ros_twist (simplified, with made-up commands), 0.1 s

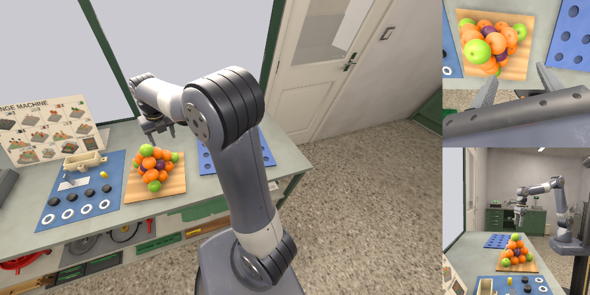R 518 219 243, 9 3 -100, 28 -96 0, 70. Base. Camera 16 131 703, 63 -19 -75, -29 -96 0

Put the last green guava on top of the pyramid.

twist: {linear: {x: -0.024, y: -0.115, z: 0.010}, angular: {x: 0.00, y: 0.00, z: 0.00}}
gripper: {position: 0.070}
cmd_vel: {linear: {x: 0.000, y: 0.000}, angular: {z: 0.00}}
